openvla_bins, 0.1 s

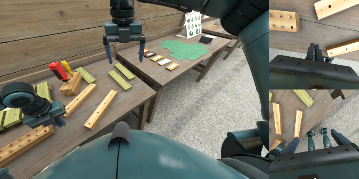R -35 -123 360, 0 68 74, 99 -9 8, 110. L -340 158 417, -1 68 73, 82 -41 40, 6. Base. Camera 499, 0 -68 -73

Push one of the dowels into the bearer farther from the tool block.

128 128 128 128 128 128 255 144 126 131 128 124 123 0 128 128 128
